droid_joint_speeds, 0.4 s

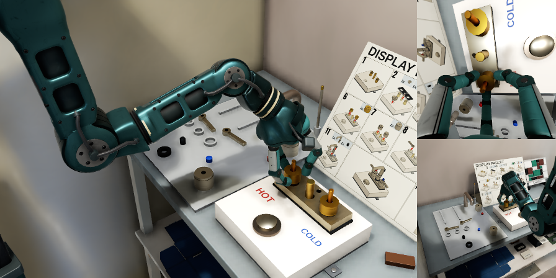R joints 17 0 107 -29 -61 -145, 443 -180 93, 16 -18 -97, -64 73 -24, 33, tips 0 -24 153, 21 12 152, -23 13 152. Torso joints 829. Base. Camera -131 -602 693, 52 61 -59, 74 -67 -4

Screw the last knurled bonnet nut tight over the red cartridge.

[0.07, -0.03, 0.02, 0.21, 0.12, -0.26, 0.89, 0.000, 0.025, -0.010, -0.025, -0.015, -0.013, 0.025, -0.014, -0.013, 0.000, 0.000, 0.000, 0.000]
